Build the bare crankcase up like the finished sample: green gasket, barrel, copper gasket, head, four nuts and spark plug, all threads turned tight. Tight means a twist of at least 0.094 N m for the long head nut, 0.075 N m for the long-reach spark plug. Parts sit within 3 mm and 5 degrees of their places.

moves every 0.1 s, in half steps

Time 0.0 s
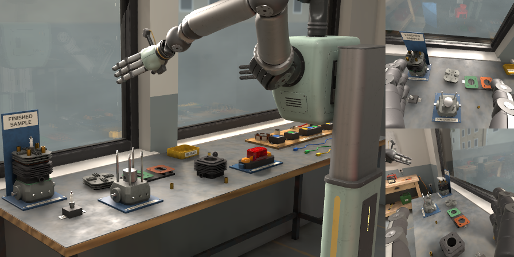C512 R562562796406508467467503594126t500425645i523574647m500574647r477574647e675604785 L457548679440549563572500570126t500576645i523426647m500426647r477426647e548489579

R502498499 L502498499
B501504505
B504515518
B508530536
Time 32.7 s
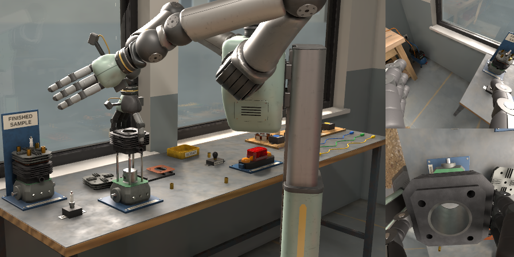C512 R448606692500600499429500571106t500438646i523562647m500562647r477562647e484502750 L429548570416549522525500597126t500576645i523426647m500426647r477426647e561489533

R503498498
R502498499500500500500
R502498499
R502498499
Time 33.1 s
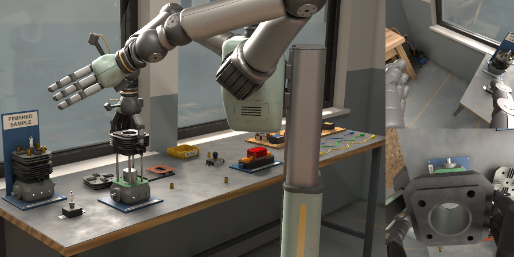C512 R448607692500600499430501571106t500438646i523562647m500562647r477562647e483503750 L429548570416549522525500597126t500576645i523426647m500426647r477426647e561489533

hold
hold
hold
R504504499
R503518498e491510492
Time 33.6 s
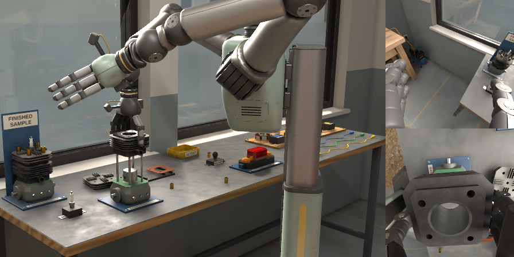C512 R447608692500600499430501571106t500438646i523562647m500562647r477562647e483504750 L430548570416549522525500597126t500576645i523426647m500426647r477426647e561489533

R503526498e490512490
R502524499
R502524499
R502526499
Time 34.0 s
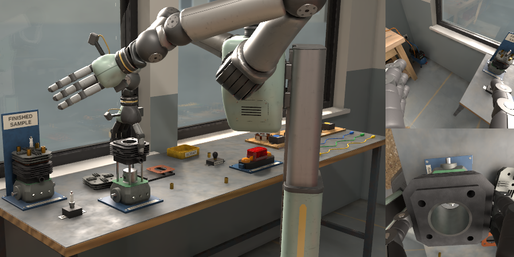C512 R448616692500600499430501571106t500438646i523562647m500562647r477562647e481508749 L429548570416549522525500597126t500576645i523426647m500426647r477426647e560489533

R503526498
R503526498
R502526499
R502526499
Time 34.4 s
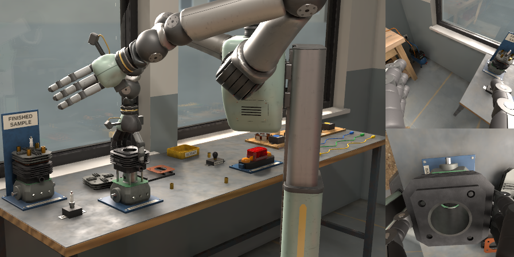C512 R448623692500600499430501571106t500438646i523562647m500562647r477562647e479512749 L429548570416549522525500597126t500576645i523426647m500426647r477426647e561489533

R502526499
R503524498
R503524498
R502522499
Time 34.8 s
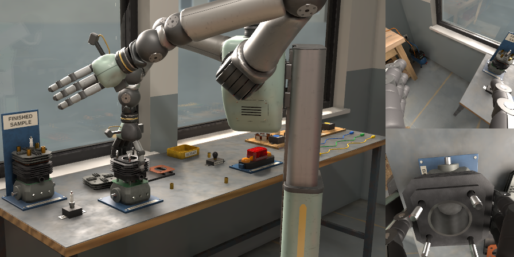C512 R448631692500600499430501571106t500438646i523562647m500562647r477562647e477517748 L429548570416549522525500597126t500576645i523426647m500426647r477426647e561489533

R502516499
R503508498
R503500498
R502506496t500521502i500487502m500486502r500487502
